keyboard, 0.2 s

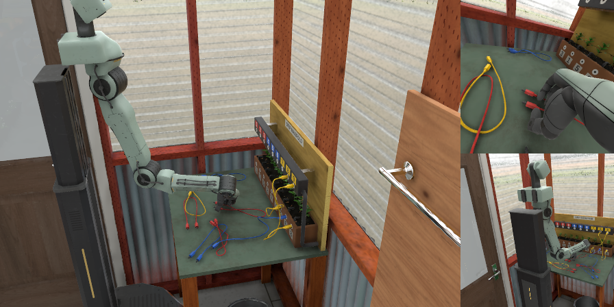R -70 1101 1633, -31 94 14, 41 0 91, 11, tips 22 35 128, 23 78 131, 8 52 89, -14 48 80. Base. Camera 1121, -1 45 89, 100 2 0

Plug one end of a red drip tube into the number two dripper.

> d1 f11 w4 q1
